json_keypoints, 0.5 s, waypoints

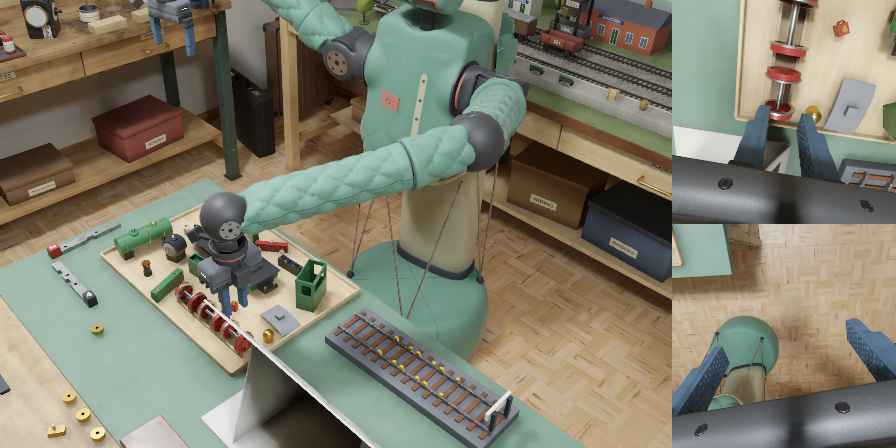R 560 -451 328, 0 0 -100, 0 -100 0, 110. L 1004 169 111, 0 0 -100, -98 20 0, 27. Base. Camera 1679 924 1047, -64 -49 -60, -61 79 1
{"right": {"points": [559.8, -450.8, 448.0, 559.5, -385.6, 328.1, 559.6, -515.6, 327.9]}, "left": {"points": [1004.4, 169.2, 231.5, 981.0, 173.3, 111.6, 1026.6, 164.1, 111.4]}, "base": [0.0, 0.0, 0.000]}

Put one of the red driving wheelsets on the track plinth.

{"right": {"points": [559.3, -450.5, 448.2, 559.0, -385.4, 328.3, 559.0, -515.4, 328.2]}, "left": {"points": [1006.1, 167.8, 222.2, 983.0, 172.3, 102.3, 1028.8, 164.3, 102.2]}}
